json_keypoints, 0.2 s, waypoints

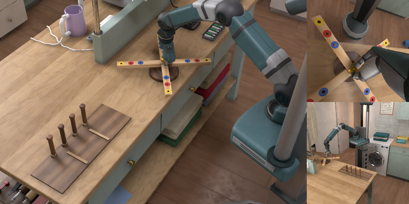R 687 4 100, 56 -22 -80, -74 30 -61, 10, tips 15 29 124, 15 64 126, 7 43 74. Camera -441 1053 1358, 53 -46 -71, -65 -76 1
{"arm": {"points": [619.7, 30.9, 195.1, 698.3, -0.3, 108.6, 676.3, 8.5, 90.6], "thumb": [14.9, 29.2, 124.3], "index": [15.1, 64.5, 125.9], "middle": [6.6, 43.5, 74.2]}}

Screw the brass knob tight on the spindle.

{"arm": {"points": [615.1, 14.0, 192.0, 696.1, 0.2, 103.7, 677.5, 3.4, 89.3], "thumb": [14.9, 33.2, 124.3], "index": [16.1, 57.5, 125.9], "middle": [6.6, 43.5, 74.4]}}
